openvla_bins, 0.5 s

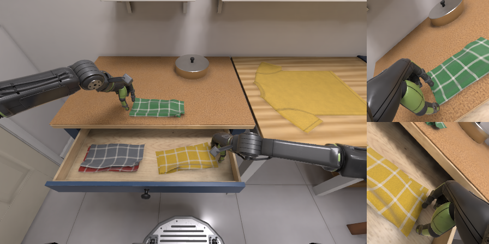R 141 131 663, -6 69 73, -29 -71 64, 29, tips 13 6 125, 21 56 125, 7 44 74, -10 40 66, -22 39 60. L -221 -91 640, 9 62 78, -13 78 -61, 29, tips 13 -6 124, 21 -56 126, 7 -44 74, -10 -40 66, -22 -39 60. Base. Head 0 50. Camera 1307, 0 -64 -77

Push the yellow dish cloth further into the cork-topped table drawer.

128 133 135 128 128 128 79 128 128 128 128 128 128 128 128 128 128 128 128 128 128 128 128 128 128 128 128 128 79 128 128 128 128 128 128 128 128 128 128 128 128 128 128 128 128 128 128 128 128
